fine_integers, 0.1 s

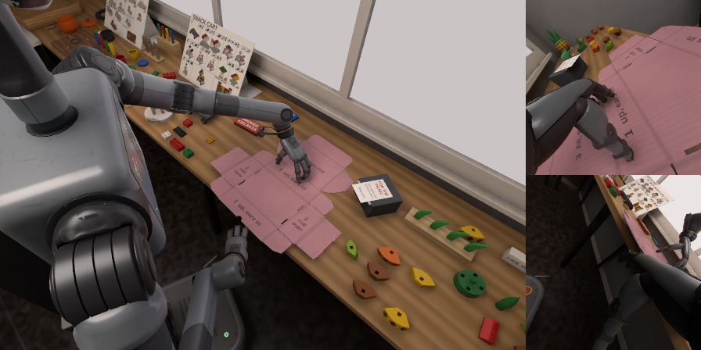R 278 -15 749, 17 5 -98, 36 93 11, 96, tips 17 -37 106, 32 130 106, 6 131 107, -20 131 104. L 575 193 818, -11 -5 -99, -34 94 -1, 96, tips 17 13 121, 29 -106 123, 6 -106 123, -18 -107 121. Base. Camera 186 -426 1710, 25 56 -79, 91 -41 0
27785,-1520,74892,5575,29241,1259,9600,1664,-3669,10645,3181,12969,10614,560,13082,10728,-2048,13050,10420,57535,19320,81839,5279,-29762,501,9600,1701,1317,12147,2909,-10627,12334,560,-10629,12320,-1800,-10705,12086,0,0,0

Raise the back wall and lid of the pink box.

28402,-1356,76832,5611,29264,1258,9600,1671,-3679,10638,3162,13038,10651,560,13071,10689,-2065,13095,10381,57338,19560,80785,5331,-29612,162,9600,1709,1318,12147,2914,-10574,12417,560,-10699,12471,-1835,-10750,12123,-8,0,2
